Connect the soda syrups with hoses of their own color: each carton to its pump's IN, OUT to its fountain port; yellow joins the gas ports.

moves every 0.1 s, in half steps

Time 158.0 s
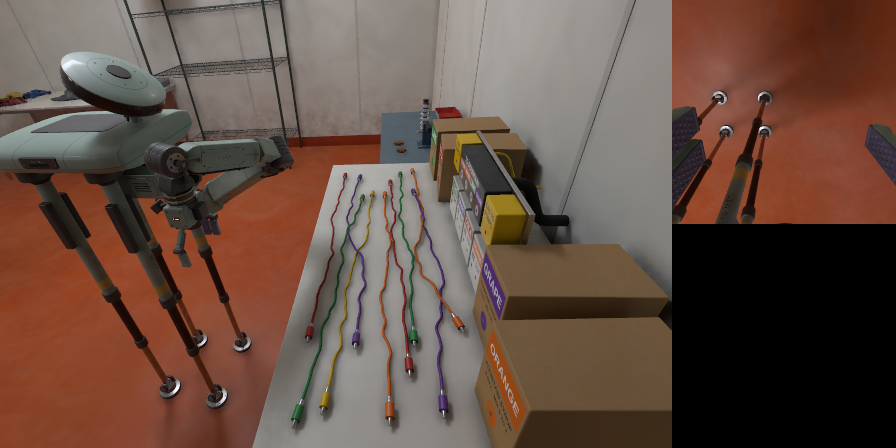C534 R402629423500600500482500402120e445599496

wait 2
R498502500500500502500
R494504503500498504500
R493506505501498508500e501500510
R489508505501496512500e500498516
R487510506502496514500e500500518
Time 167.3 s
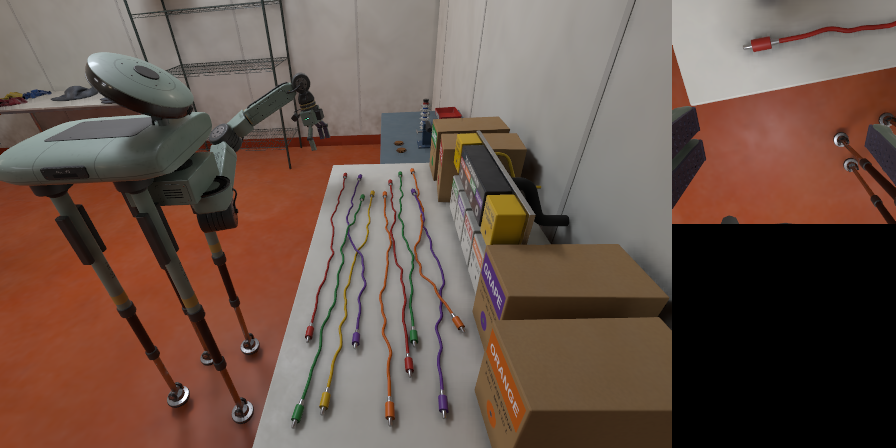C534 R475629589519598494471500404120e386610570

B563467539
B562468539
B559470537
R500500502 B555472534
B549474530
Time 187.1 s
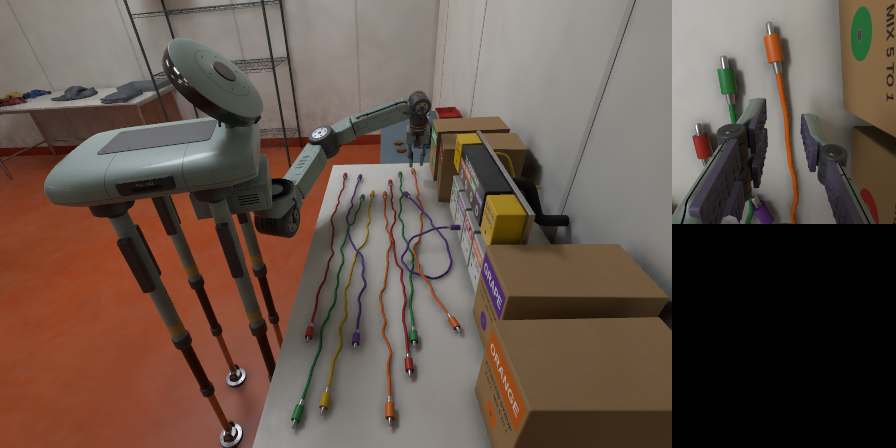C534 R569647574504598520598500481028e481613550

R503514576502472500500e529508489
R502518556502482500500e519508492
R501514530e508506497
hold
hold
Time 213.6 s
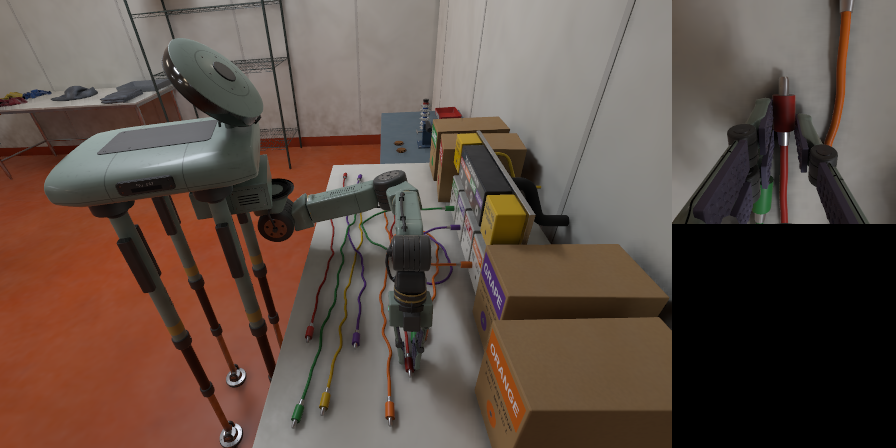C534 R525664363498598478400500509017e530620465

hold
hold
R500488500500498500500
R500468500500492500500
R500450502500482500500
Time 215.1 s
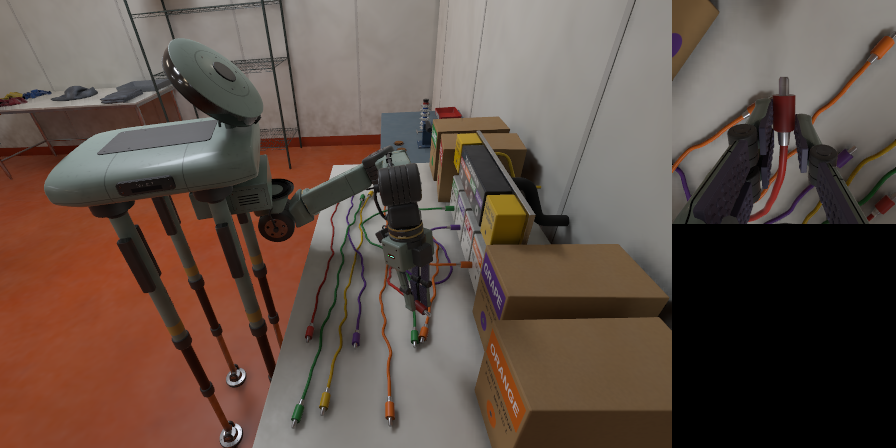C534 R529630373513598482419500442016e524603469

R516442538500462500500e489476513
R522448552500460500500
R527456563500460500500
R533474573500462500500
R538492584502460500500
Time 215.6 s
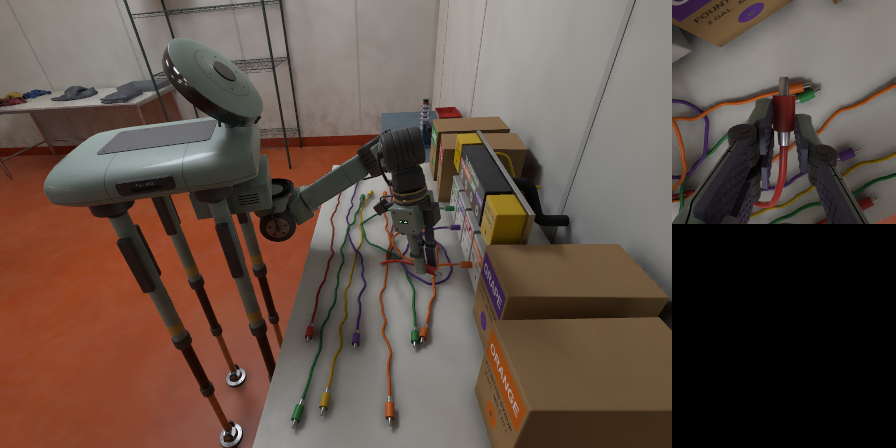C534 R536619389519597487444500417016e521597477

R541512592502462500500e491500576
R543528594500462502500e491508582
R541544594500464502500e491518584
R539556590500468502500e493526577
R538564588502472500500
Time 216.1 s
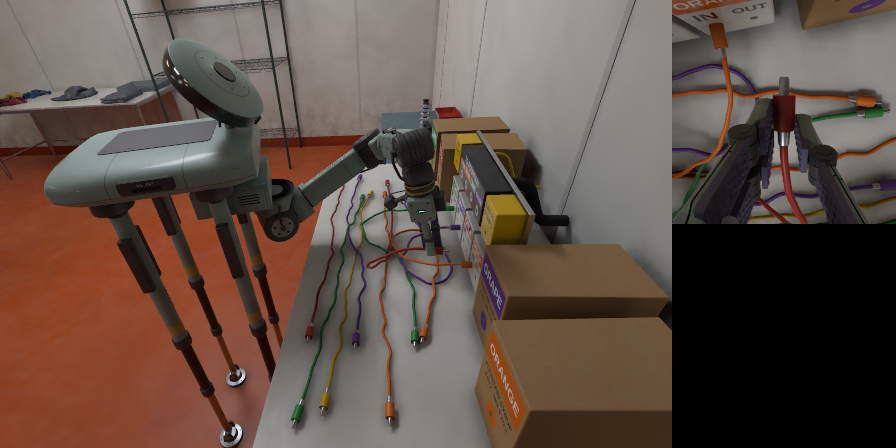C534 R546629412521598493472499404016e519601498

R538564584502476500500
R538564584502480500500
R540564586500484500500e482534573
R541562580500488500500e476524567
R547562573500492500500e478524555
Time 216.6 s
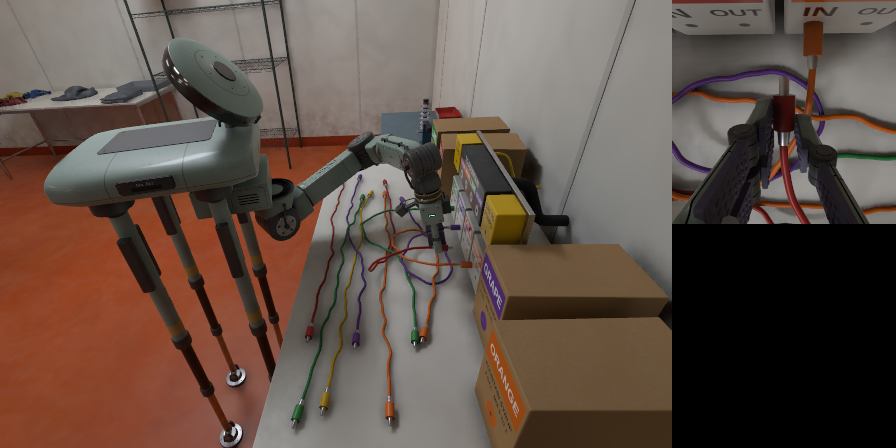C534 R557646433522598497487500401016e515609516

R551554555500494500500e488526536
R552536530
R537518510
hold
hold
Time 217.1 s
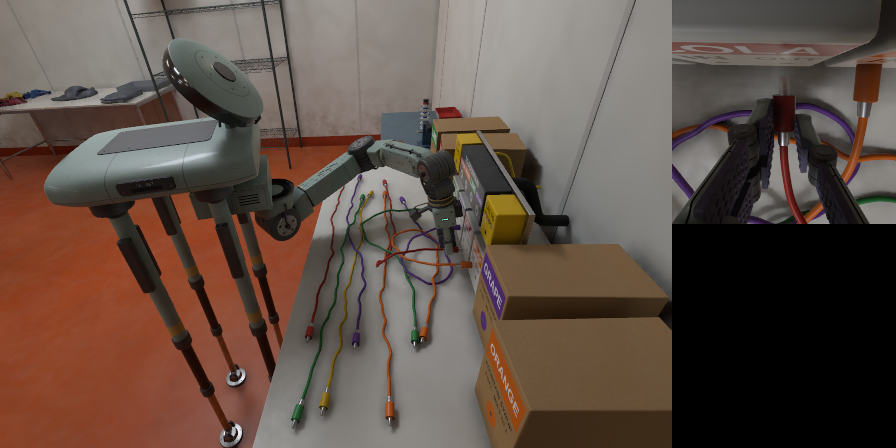C534 R566653439522598497489500401016e515614520

R500498498
hold
R504500498
R510500497
R518500498
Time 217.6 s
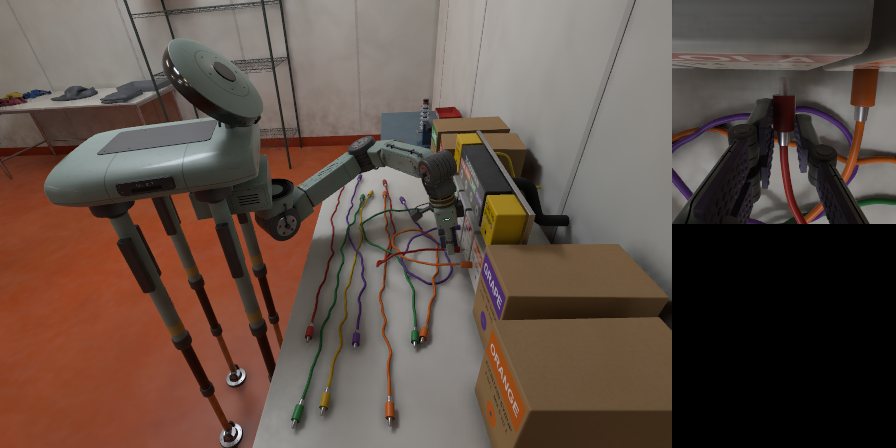C534 R567652439522598497489500401016e515614520

R524502497500500498500
R526502497
R524500497500500496500
R530500499499500492500
R534500498499500488500
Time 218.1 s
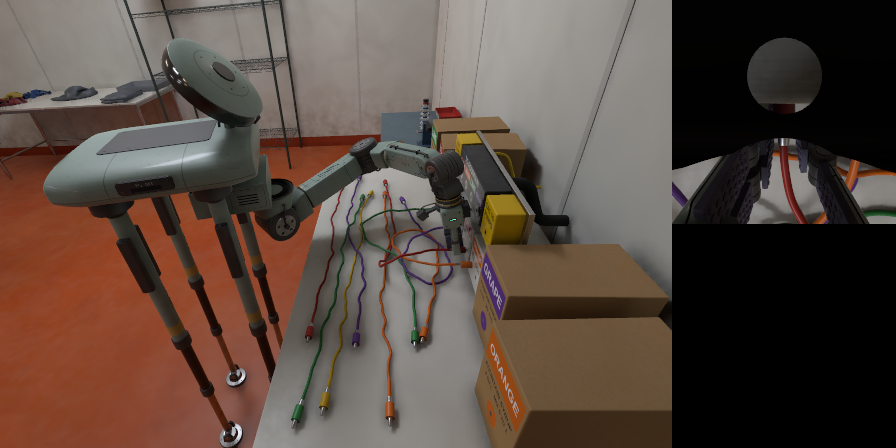C534 R571652439522598498489500401016e517615517

R538502498
R536502498
R534504498497500488500
hold
R522502499497498492500
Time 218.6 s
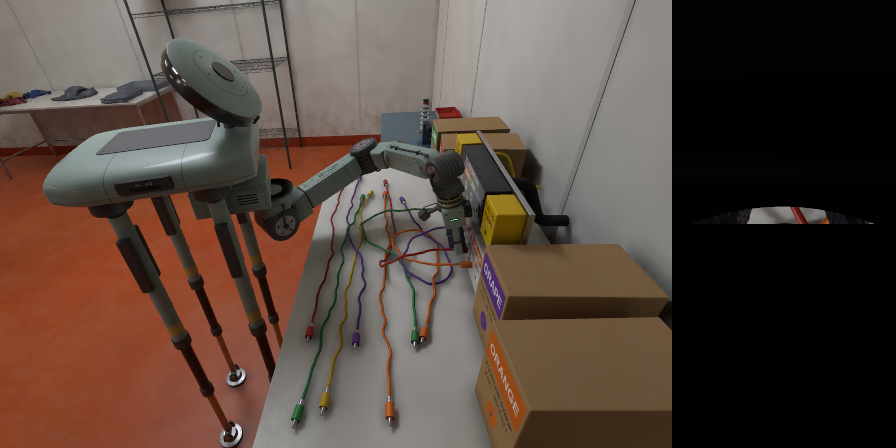C534 R572652438523597498488500401016e517615517

R512502499500498498500
R504502500500498500500
R498502500500500502500e496494502
R496502500
hold
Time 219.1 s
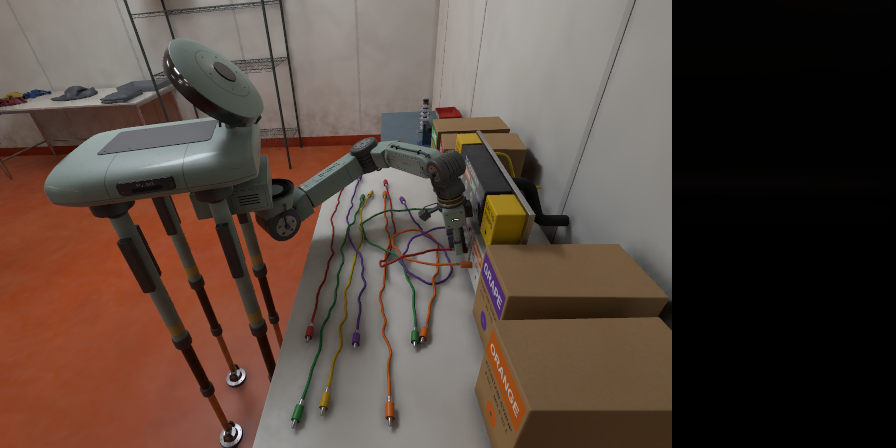C534 R572652438523597498489500401016e517614517

hold
R498500500500500502511
R500500500
hold
R498496500
R486482498500504500500
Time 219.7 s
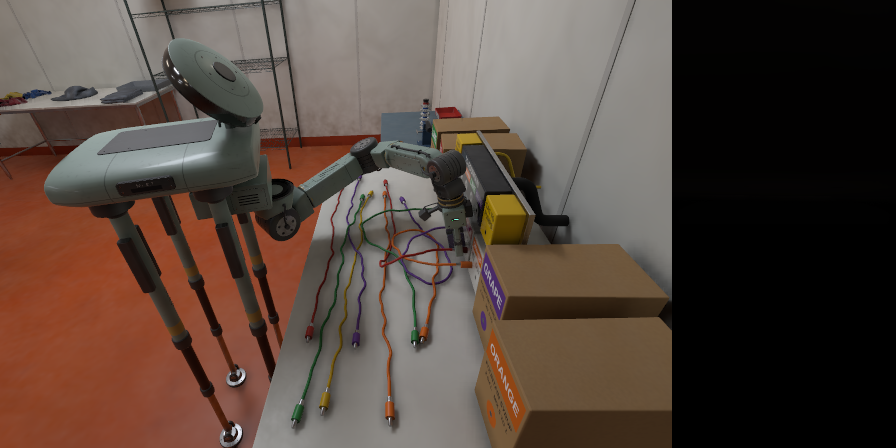C534 R572652438522598498489500401028e517614517

R469468492500510498500
R452464471500520498500
R446470448500530500500
R445484426500538502500e514488466
R450494417500540500500
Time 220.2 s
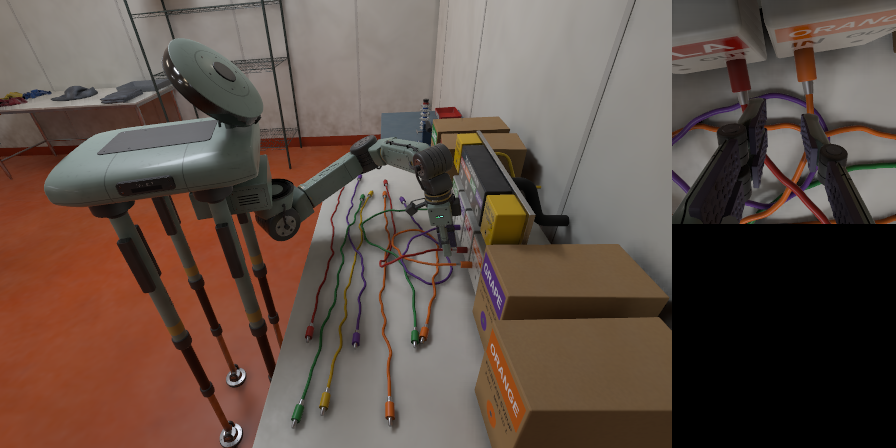C534 R561645429522597493469500405028e517611514

R452500415500538500500
R454502413500538500500
R454504413500538502500
R454504417500538502500e522502443
R454502417498538500500e519500441
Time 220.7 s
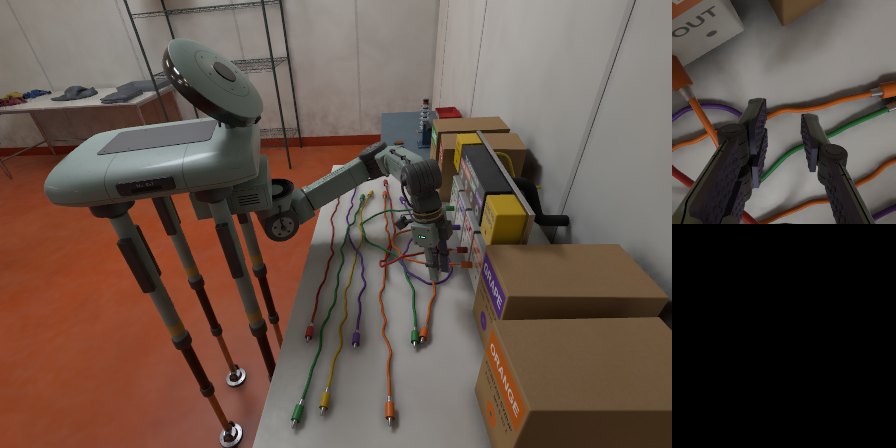C534 R549646407518598487439501421028e524612500

R454502415498538500500e519502435
R454502413498538500500e518506431
R454502415500538500500e514504430
R454502415500538500500e512504428
R454502415500538500500e509504424
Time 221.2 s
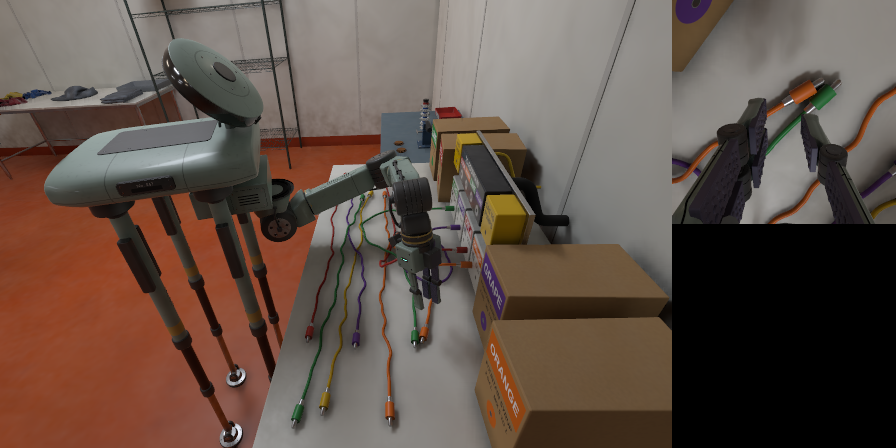C534 R537646385512598482416501446028e528612482

R454504413500538500500e505504423
R456502416500538500500e501506423
R456500414498538500500e499508422
R454502413498538500500e495508418
R454504415500538500500e489504419
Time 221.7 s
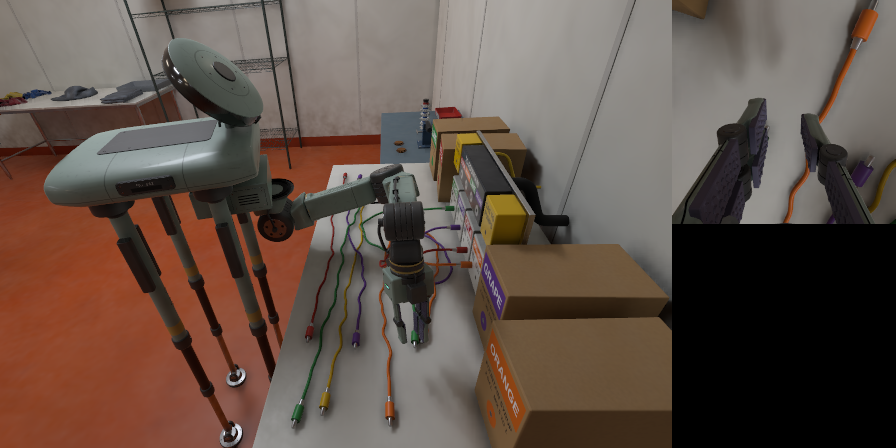C534 R525647362505598479403500477028e528614462

R454504413500538500500
R456504416498536500500
R459508422498534500500
R467514439498526500500
R475518455500516500500
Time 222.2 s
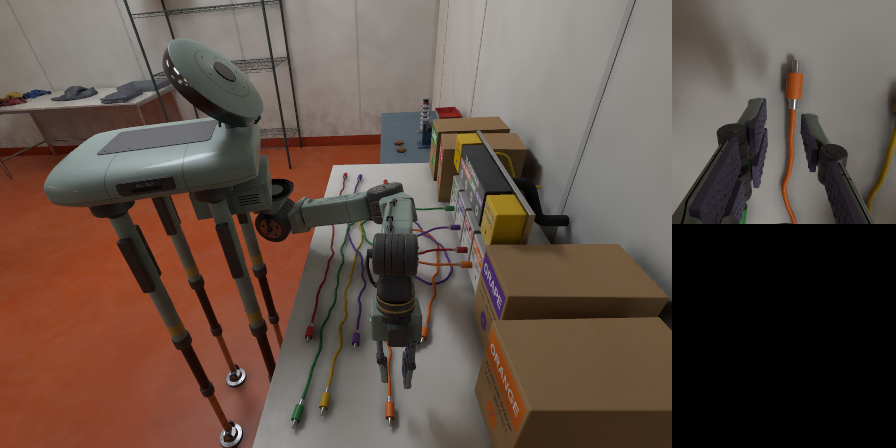C534 R514649342498598479400500508028e523616441

R485514476
hold
R502500500498500500500
hold
R500500500
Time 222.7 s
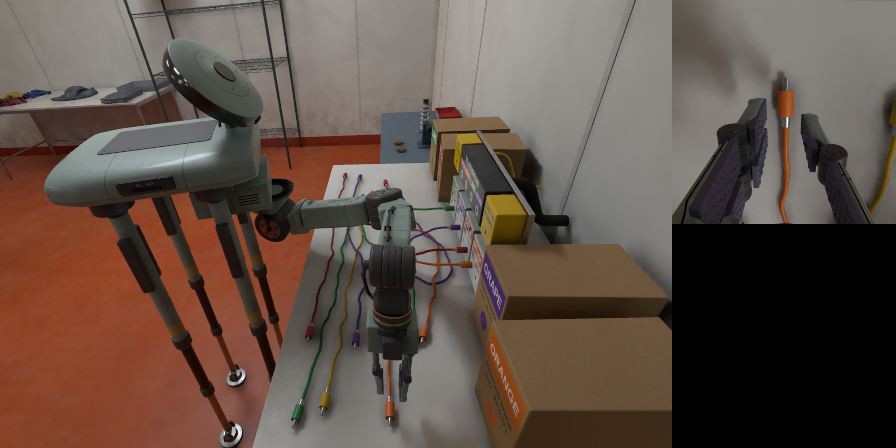C534 R512650339497598479401500511028e522618438

R500502500
R498518500e503502506
R496536500
R496552502
R498556500
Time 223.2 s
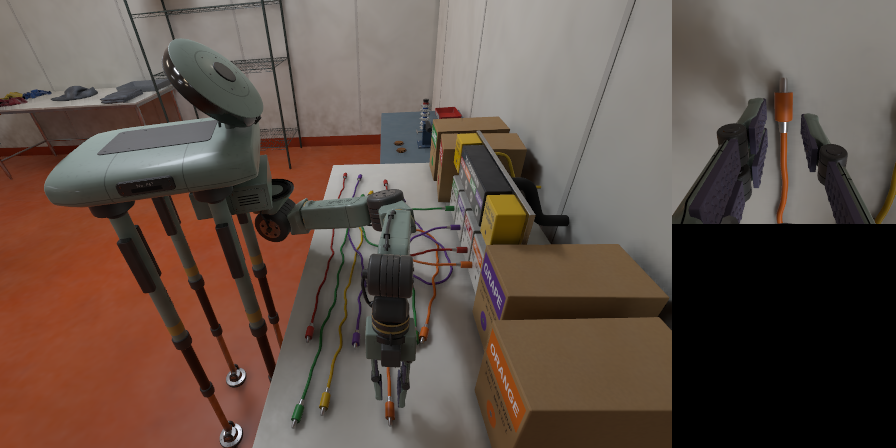C534 R512657339497598478401500511028e523620439

R500546500
R498534500
R500516500
hold
hold
R500502500500500500472
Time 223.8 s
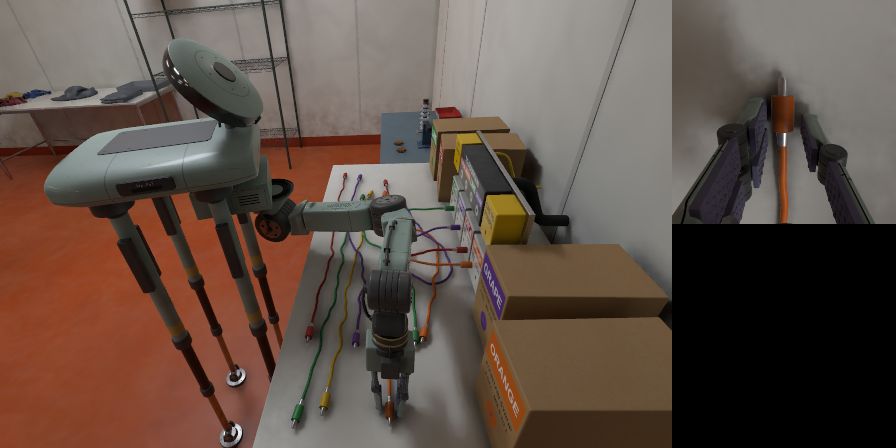C534 R512664339497598478401500511027e525624440

hold
hold
R500500500500500500500
hold
hold
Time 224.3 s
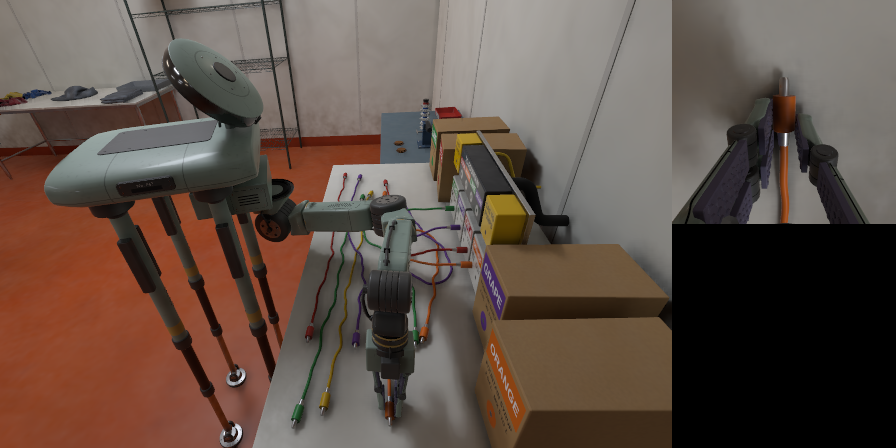C534 R512664339498598478401500511017e525624440

hold
hold
hold
hold
R500488500500496500500
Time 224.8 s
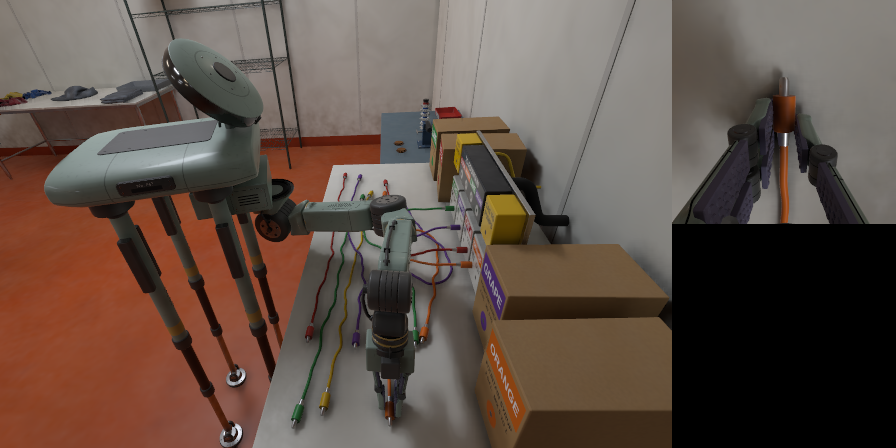C534 R512664339498598478401500511016e525624440

R500468500500490500500e494476501
R500452504500482500500e492464501
R503446506500472500500e490460503
R505444509500464500500
R508444513500462500500
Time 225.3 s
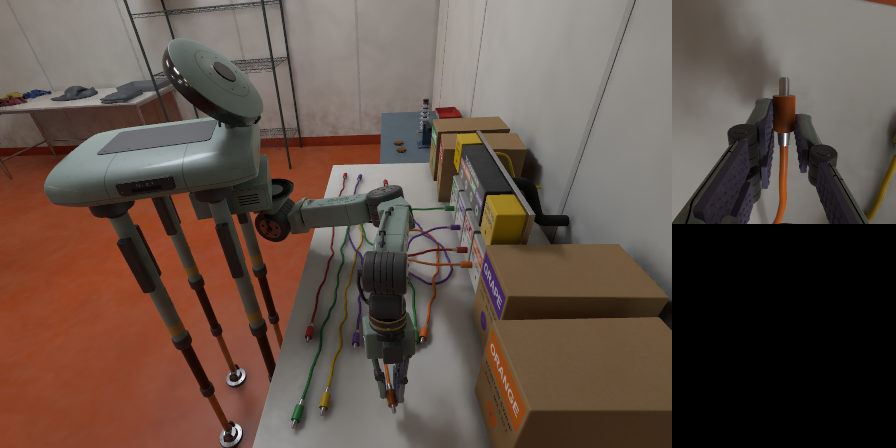C534 R512653340502598478400500492016e523616440

R508442517500460500500
R510444519500462500500
R513442523500460500500
R515442524500460500500e487456514
R515442526502460500500e483454514
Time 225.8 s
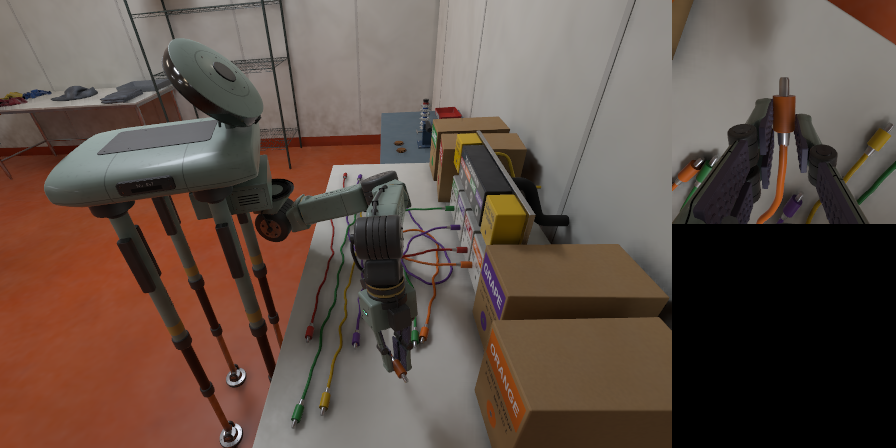C534 R515638346509597480409500458016e520607443

R517438528502460500500
R518440534500462500500
R525440539500462500500
R530450549500460500500
R535462558502460500500e506492532
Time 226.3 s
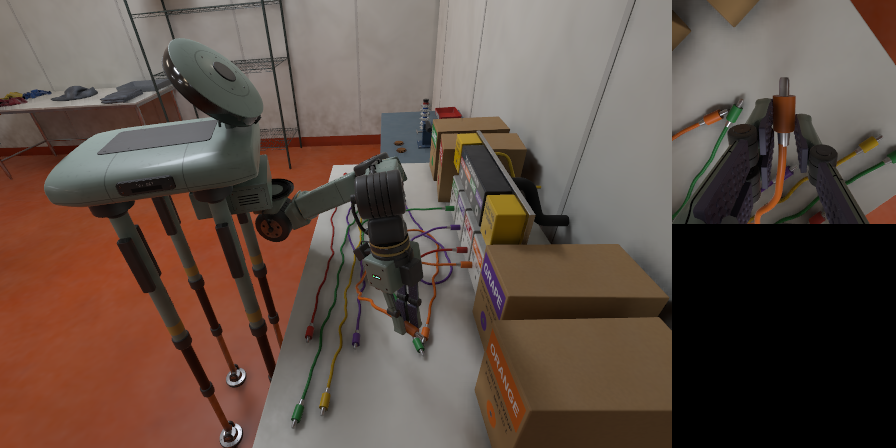C534 R521623355515598484429500429016e517597448

R542476572500460500500e515502545
R547494579500462500500e517502558
R552512585502462500500e516502573
R552526587502462500500e517508577
R554542588502464500500e517516581
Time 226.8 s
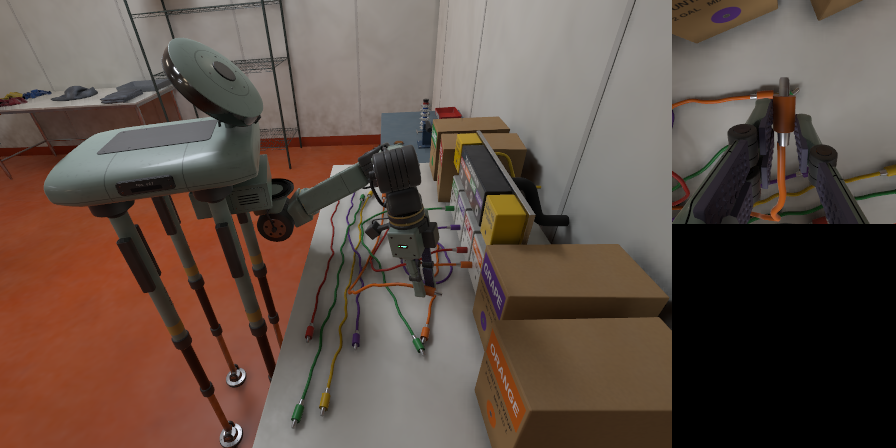C534 R533622375520597490458500409016e521598464

R552554587500466502500e515524581
R550562583500470502500
R550564583500474500500
R550564581502480500500
R550564581502484500500e501528576
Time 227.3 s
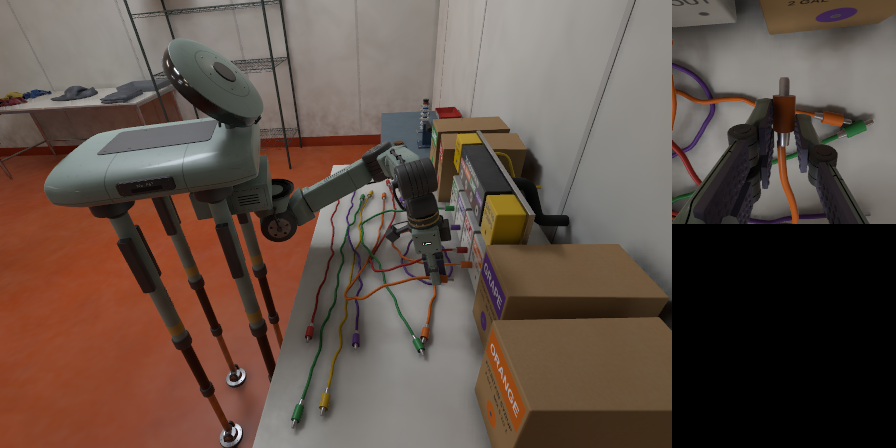C534 R546638397522597496482500402016e525606485

R551562575500488502500e494520573
R556558568500492500500e493522565
R558548552500496500500e499526542
R553534526500498500500e504522516
R539518510
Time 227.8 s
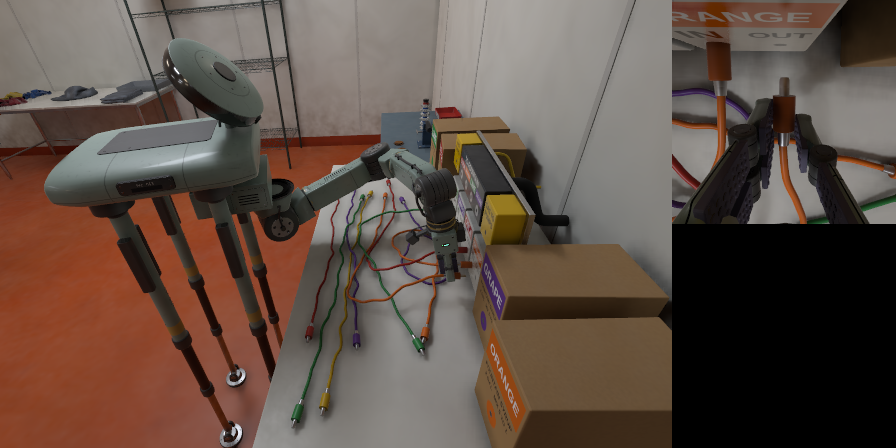C534 R560651412522598497489500401016e524612499

R518508502
hold
hold
hold
hold
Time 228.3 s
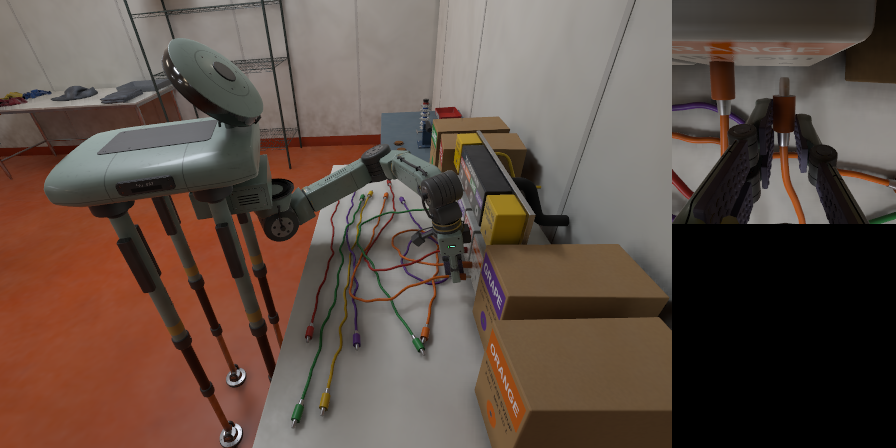C534 R562652412522598497489500401016e525613498

hold
R500498498
hold
hold
hold
R506500499
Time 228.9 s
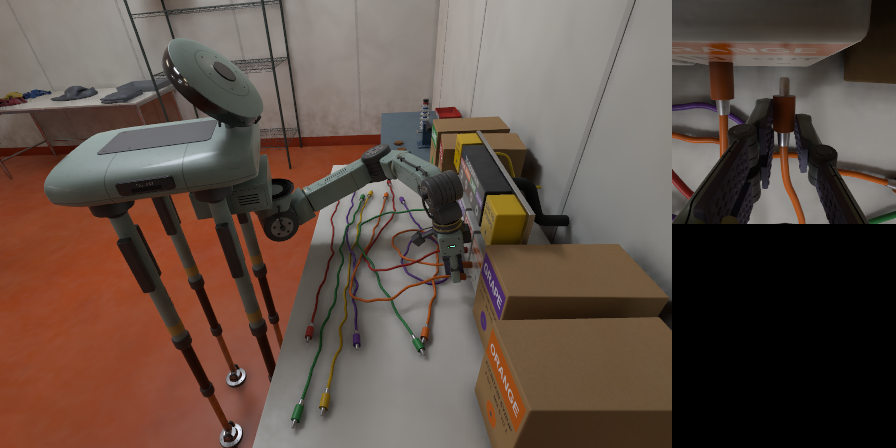C534 R562652412522598497489500401016e525613498

R514502498
R522502497
R526500497500500498500
R526500497500500496500
R526500499499500494500
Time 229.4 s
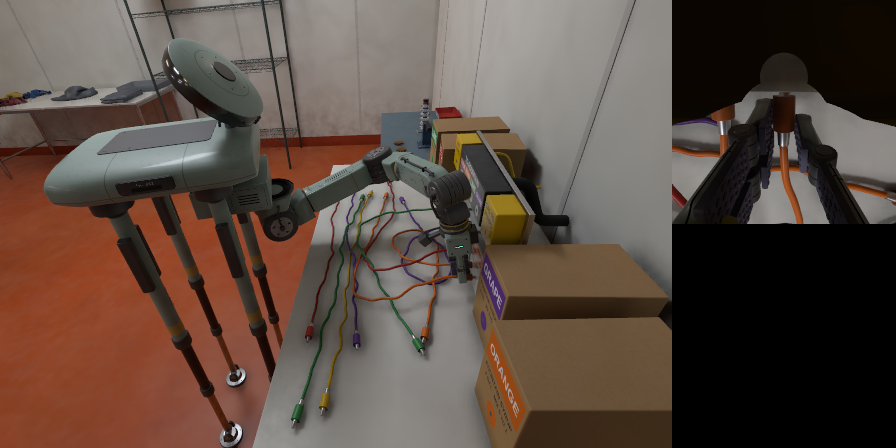C534 R567652411522598498489500401016e525614496

R530500499499500492500
R536500498499500488500
R536500498
R530500499
R528500501497498490500
